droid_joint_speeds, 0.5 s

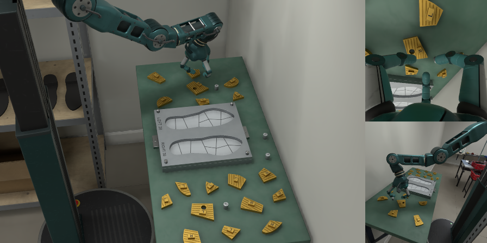R joints -21 43 44 20 -111 36, 534 201 81, 17 0 -99, 96 -23 16, 43, tips 0 -31 138, 25 15 137, -25 15 137. Torso joints 811. Base. Camera 79 -1306 1339, 17 69 -70, 97 -24 0

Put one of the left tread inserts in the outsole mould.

[-0.18, -0.15, 0.22, 0.19, 0.05, 0.38, 0.73, 0.000, -0.003, -0.003, -0.003, -0.002, 0.000, 0.003, -0.002, 0.000, 0.000, 0.000, 0.000, 0.000]
